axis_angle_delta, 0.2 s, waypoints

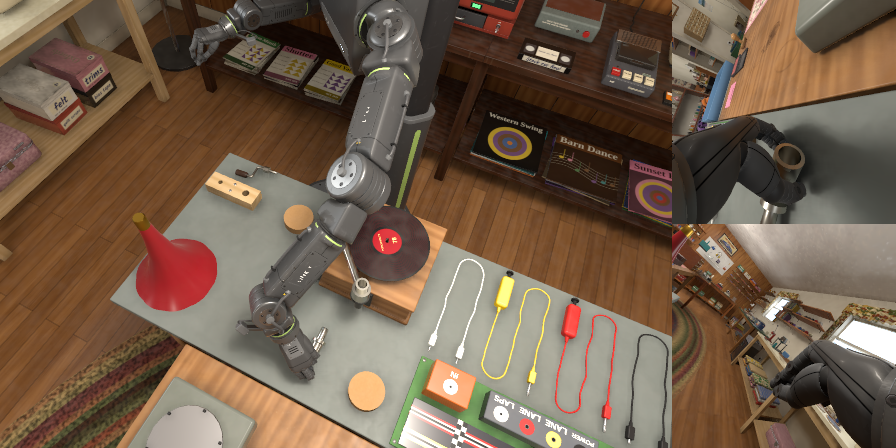R 461 -259 149, 59 16 -79, 76 21 61, 0, tips 13 37 103, 20 41 105, 4 42 105, -9 35 51, -18 34 46. L 411 641 18, -26 -14 -95, 9 -99 12, 47, tips 13 -10 104, 20 -69 105, 5 -68 105, -8 -34 56, -18 -33 50. Base. Camera 445 882 989, -19 -48 -85, -95 32 3

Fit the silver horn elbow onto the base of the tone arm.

right thumb: -0.1 0.2 -0.1; index: -0.1 -0.1 0.0; middle: 0.0 0.0 0.0; ring: 0.0 0.0 0.0; little: 0.0 0.0 0.0
left position: 0.0 0.0 0.0; gripper: 3.8; thumb: 0.0 -0.4 0.0; index: 0.0 0.5 0.0; middle: 0.0 0.5 0.0; ring: 0.0 0.0 0.0; little: 0.0 0.0 -0.1
base: 0.0 0.0 0.0
